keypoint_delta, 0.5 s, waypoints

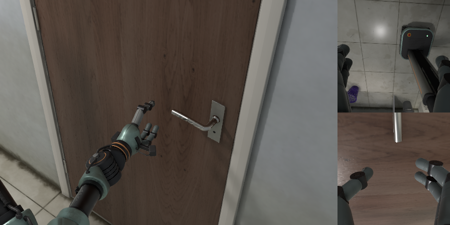R -20 959 931, 47 10 88, 4 99 -13, 65, tips 0 -41 145, 12 41 147, -12 41 147. L -723 786 1172, 0 100 0, 81 0 -59, 126, tips 0 75 145, 12 -74 147, -12 -74 147. Camera 1989, 2 71 70, 100 -3 0

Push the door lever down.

R503519490558488452552470471t500504501i500495500m500495500 L500500500500500500500500500
